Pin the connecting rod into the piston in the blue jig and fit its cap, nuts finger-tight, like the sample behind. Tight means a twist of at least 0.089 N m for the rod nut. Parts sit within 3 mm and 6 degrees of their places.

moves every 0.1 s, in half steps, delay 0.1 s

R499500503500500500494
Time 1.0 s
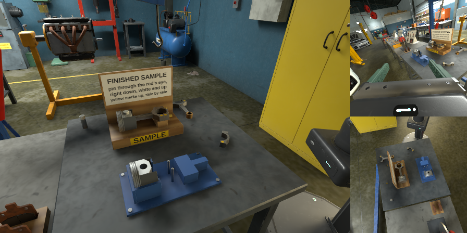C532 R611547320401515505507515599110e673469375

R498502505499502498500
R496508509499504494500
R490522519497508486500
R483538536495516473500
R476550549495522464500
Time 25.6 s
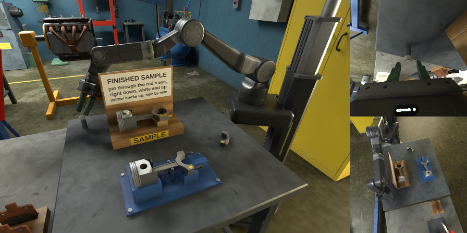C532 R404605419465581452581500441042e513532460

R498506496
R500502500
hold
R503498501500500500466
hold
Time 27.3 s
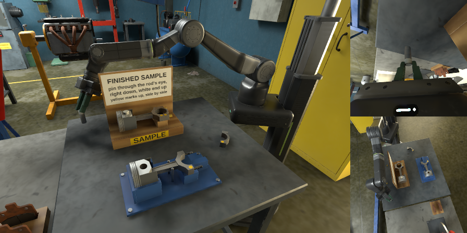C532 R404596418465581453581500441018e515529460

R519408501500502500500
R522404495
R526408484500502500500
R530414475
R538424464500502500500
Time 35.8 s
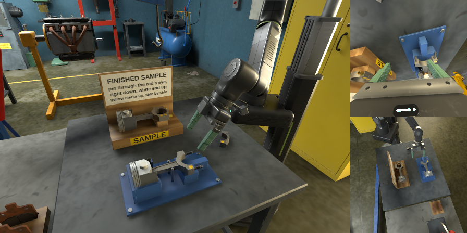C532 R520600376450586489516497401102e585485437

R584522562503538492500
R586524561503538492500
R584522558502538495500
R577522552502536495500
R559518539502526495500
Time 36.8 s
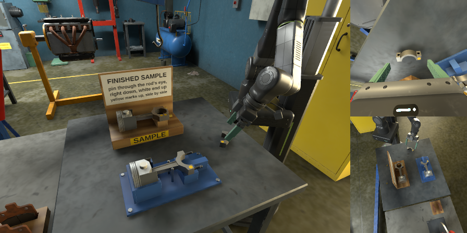C532 R550608397458590513470500405102e597482439

hold
hold
R498502501
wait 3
R499502503
R498508501
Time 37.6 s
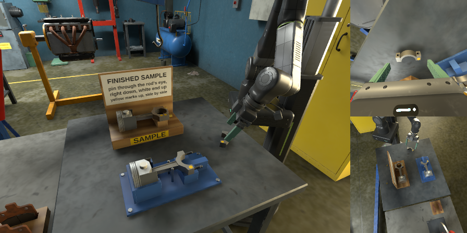C532 R550608397458590513470500405102e597482438

R496518502500502500500
R495528503
R493534504
R491534505
R493526504
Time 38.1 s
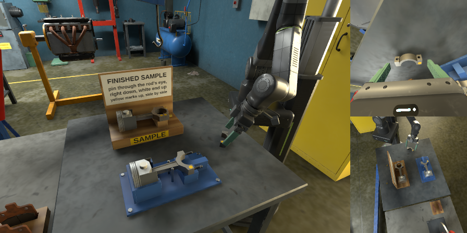C532 R548615397458590514469500405102e594486432

R495518503
R495510503
R497504504
hold
hold
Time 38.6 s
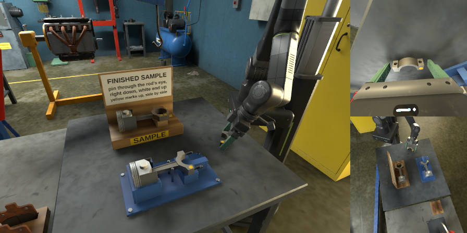C532 R547619397458590514469500405102e593488430

R499498503500500500465
hold
hold
R500500500
hold
hold
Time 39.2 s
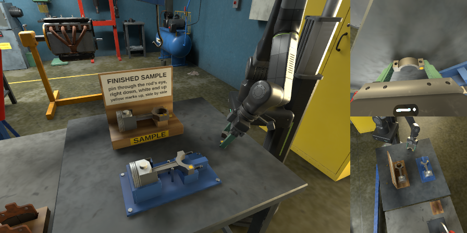C532 R547619397458590514469500405079e593488430

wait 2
R499494503
R498488501
R495474496500496500500
R490464485500490500500
R474462464500480500500
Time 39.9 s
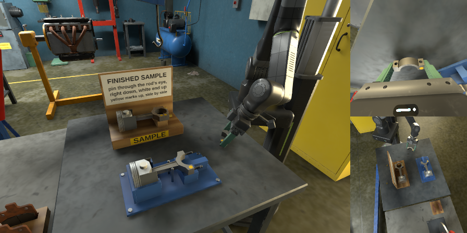C532 R546615396458590513472500404080e594485433

R460464444500470500500
R452468430500462500500
R449470425498458501500
R447472424498456501500
R447472424498456501500
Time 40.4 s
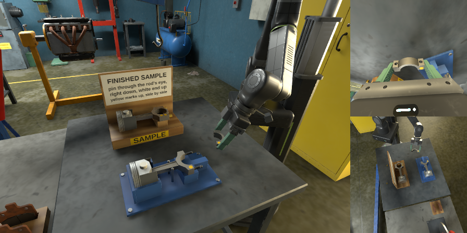C532 R535607379457590499504500400080e589486433

R450474427498458501500
R457480435499464503500
R466494452500474500500
R476510472500484500500
R485518488
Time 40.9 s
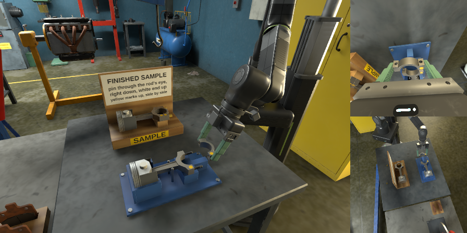C532 R523603362459590485536500407080e583491429

R493522495
R497514499
R498506501
R499502503
hold
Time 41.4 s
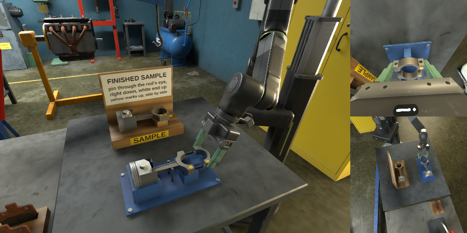C532 R521607360459590484537500407080e582493426

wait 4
R502496504
hold
hold
hold
R498500501
R496500497
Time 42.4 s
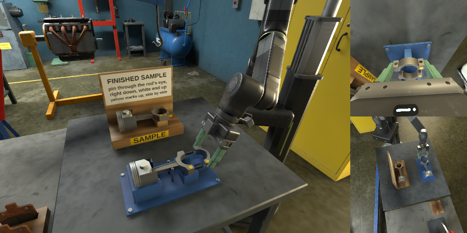C532 R521607360459590484537500407080e582493426

R494500497
R492500497
R492500497
R492498497
R490496498
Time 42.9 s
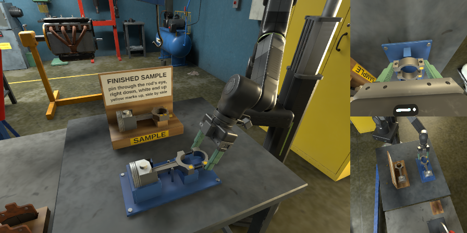C532 R519608359459590484537500407080e580494425

R490496498
R492498497
R492498497
R492496497
R493496499
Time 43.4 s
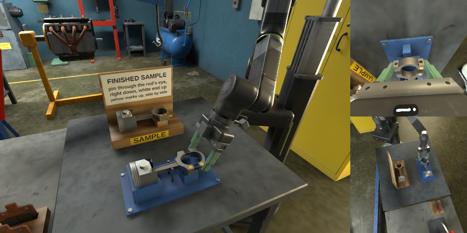C532 R516608358459590484537500407080e579495425

R493498499
R490498498
R490498498
R492498497
R492498497
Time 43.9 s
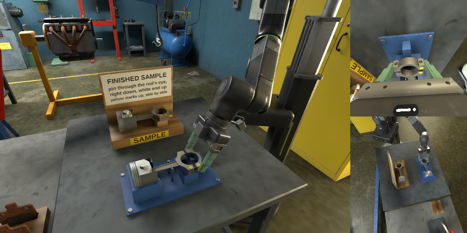C532 R514608357459590484537500407080e578496424

R492498497
R494498501
R498498501
hold
hold
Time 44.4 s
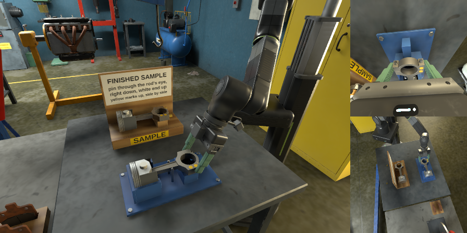C532 R512608357459590484537500407080e577497423

hold
R501498502500500500518
hold
hold
hold
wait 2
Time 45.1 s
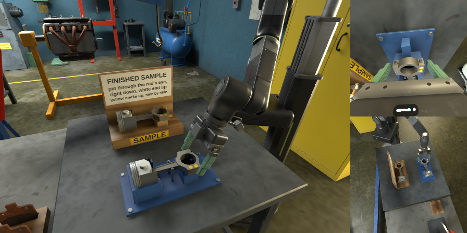C532 R512608356459590484537500407098e577497423

R499496503
R499492503
R500480504
R502464508498498501500
R502458521498496501460
R502464546500494500460
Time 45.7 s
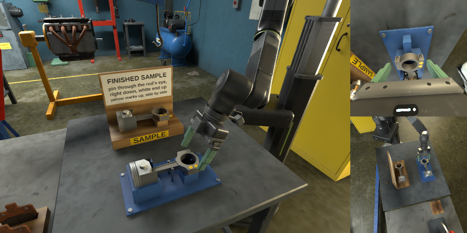C532 R512601359459590483538500408098e579493428

R502474569502492499460
R504484586502490499460
R504492595500488500464
R503492596500486500500
R503492596500488500500
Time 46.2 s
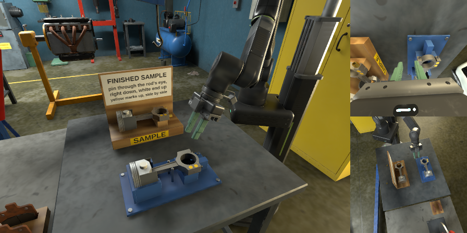C532 R513597381461590479548500412032e581482444

R502494598502488499500
R503496600502488499500
R500496599500488500500
R499498598500488500500
R496500597502488499500
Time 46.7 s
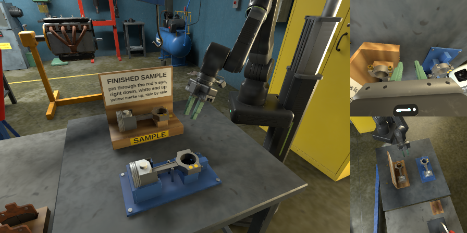C532 R513596408464590474558500419032e583475460

R494500596502488499500
R491502595502488499500
R486504591502488499500
R482508586502488499500
R475512581502488499500
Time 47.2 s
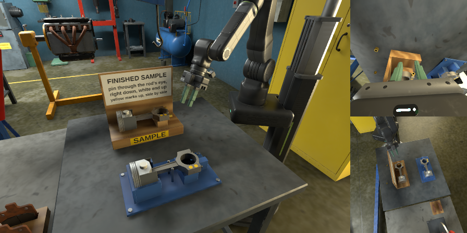C532 R510598433468590471567500426032e583473472

R469516575502488499500
R460520566500488500500
R450526555500488500500
R445530542502490499500
R444532527503490501500
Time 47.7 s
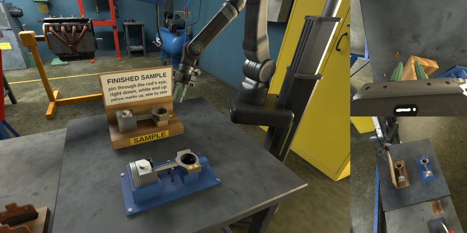C532 R498604450472590468575499434032e570476475

R454526515503492501500
R472516508
R488506504500498500500
hold
hold
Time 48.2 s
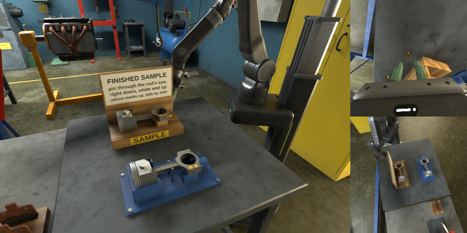C532 R490608452474591467578500437032e561480475

hold
hold
hold
R504498498
hold
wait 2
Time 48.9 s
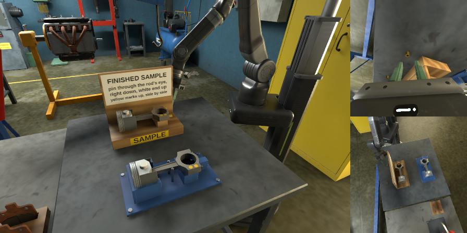C532 R491608451473591467578500437032e562479475

R501502502
R501508502
R500518500500502500500
R497530499
R496534497
R495532496500502500500
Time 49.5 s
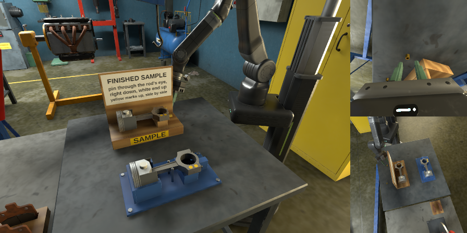C532 R490613451473591468577500436032e556482473

R495524496
R498518496
R499508498
R500502500
hold
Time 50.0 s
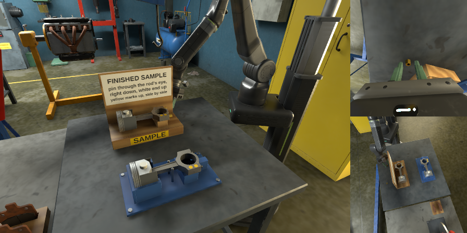C532 R489619450473591468576500436032e552485471

R503500501498500501468
hold
hold
hold
hold
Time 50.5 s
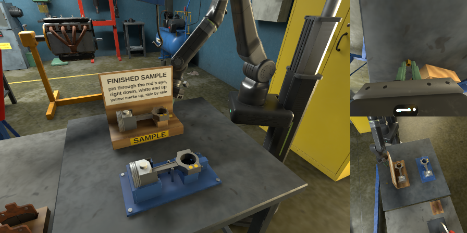C532 R489619450473591467576500436012e552485471

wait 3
R501492502
R503486501503500501500
R507472501504496503500
R516462501507490505500
R533458503515482508500
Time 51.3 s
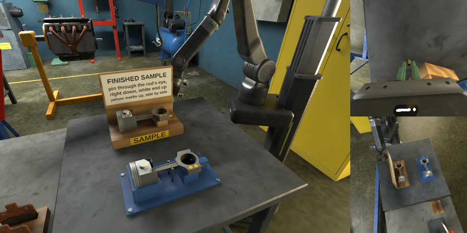C532 R489615450472591469578502437012e558482472

R547458500523474513500
R552460496526470516500
R552462491529470516500
R545464488526470516500
R540466481524472515500
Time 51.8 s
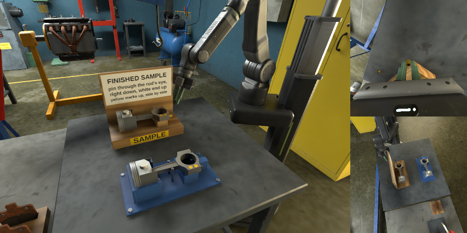C532 R502604449467593482589524462012e576474472

R536468474525472514500
R534468466526470516500
R531470457527466517500
R530472448530464518500
R525476440532464517500
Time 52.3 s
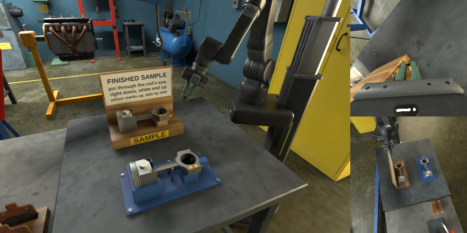C532 R512595439457590495590543498012e587472471

R523482436532462517500
R520488431533460519500
R519492429533460519500
R516496426533462519500
R515500425533462519500
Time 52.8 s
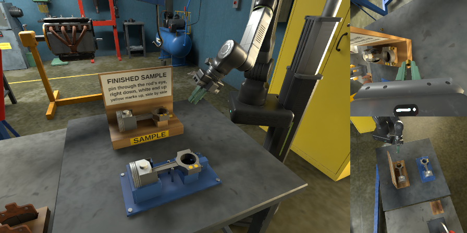C532 R518591420441581504574551544012e589474460

R515504425534460518500
R514506423535458520500
R513510421535458520500
R512512419535458520500
R512514419535458520500
